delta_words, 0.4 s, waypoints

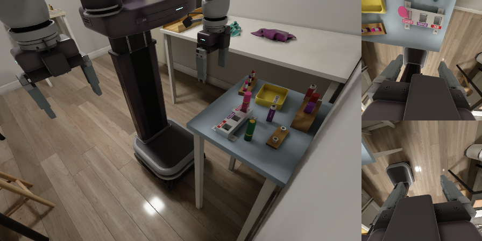R -251 230 330, 0 100 0, -71 0 -70, 94. L 82 297 553, 0 100 0, -71 0 -70, 94. Base. Camera 490, -5 68 73, 100 7 0

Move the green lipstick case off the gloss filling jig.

R right 0 tipaway 0 L away 1 tipaway 0 B517414457
